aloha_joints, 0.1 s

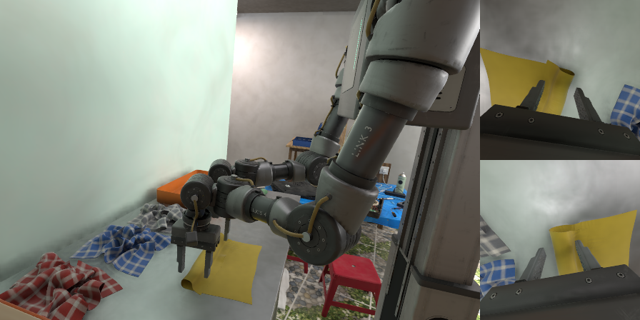R joints 13 -7 -31 77 14 -91 -77, 452 -49 34, 1 0 -100, -100 -8 -1, 58. L joints 9 -2 -30 85 44 -94 -100, 438 138 34, 1 0 -100, 100 8 1, 58. Torso joints 916. Base. Camera 201 670 452, 25 -94 -21, -96 -27 8
[0.164, -0.029, -0.519, 1.476, 0.770, -1.648, -1.743, 0.53, 0.223, -0.128, -0.545, 1.346, 0.248, -1.596, -1.337, 0.53, 0.916, 0.000, 0.000, 0.000]

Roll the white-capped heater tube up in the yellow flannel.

[0.164, -0.041, -0.503, 1.455, 0.761, -1.637, -1.750, 0.53, 0.227, -0.132, -0.541, 1.324, 0.246, -1.585, -1.338, 0.53, 0.916, 0.000, 0.000, 0.000]
